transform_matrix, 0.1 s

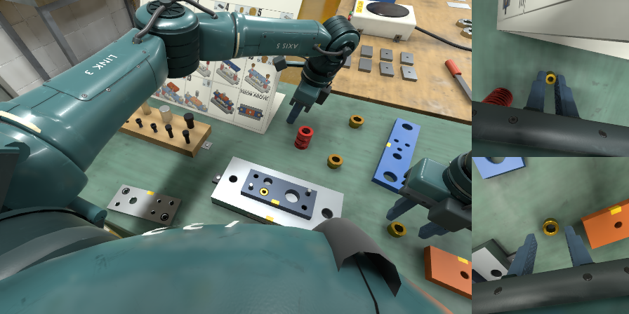R 347 -187 48, 1 0 -100, -24 -97 0, 41. L 560 70 24, 2 20 -98, 100 -4 1, 14. Base. Head 24 52. Camera 98 31 409, 56 25 -79, 41 -91 0
right matrix: 0.972 -0.236 0.006 0.347 -0.236 -0.972 -0.001 -0.187 0.006 -0.001 -1.000 0.048; gripper: 0.041
left matrix: 0.039 0.999 0.018 0.560 0.980 -0.042 0.196 0.070 0.197 0.010 -0.980 0.024; gripper: 0.014
base: 0.000 0.000 0.000
head: 0.420 0.909

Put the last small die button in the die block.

right matrix: 0.972 -0.236 0.006 0.346 -0.236 -0.972 -0.001 -0.187 0.006 -0.001 -1.000 0.048
left matrix: 0.039 0.999 0.019 0.548 0.980 -0.042 0.195 0.068 0.195 0.011 -0.981 0.056; gripper: 0.000
